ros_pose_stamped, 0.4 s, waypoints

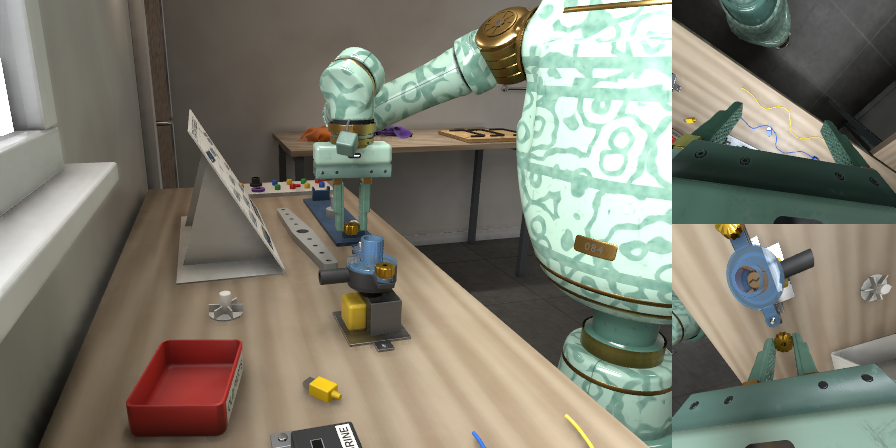R 387 -259 136, 0 1 -100, 87 -49 0, 25. L 319 249 286, -1 0 -100, -1 100 0, 110. Base. Camera 847 327 366, -57 -77 -30, -81 59 0
right_pose: {position: {x: 0.3867, y: -0.2591, z: 0.1363}, orientation: {x: -0.862, y: -0.506, z: 0.000, w: 0.003}}
right_gripper: {position: 0.0248}
left_pose: {position: {x: 0.3192, y: 0.2489, z: 0.2865}, orientation: {x: 0.004, y: -1.000, z: 0.000, w: 0.006}}
left_gripper: {position: 0.1100}
base: {forward: 0.0000, left: 0.0000, turn_left: 0.000}

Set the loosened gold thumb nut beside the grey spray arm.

right_pose: {position: {x: 0.3806, y: -0.2910, z: 0.1033}, orientation: {x: -0.986, y: -0.166, z: -0.001, w: 0.004}}
right_gripper: {position: 0.0000}
left_pose: {position: {x: 0.3199, y: 0.2497, z: 0.2862}, orientation: {x: 0.001, y: -1.000, z: -0.001, w: 0.004}}
base: {forward: 0.0001, left: 0.0000, turn_left: 0.000}
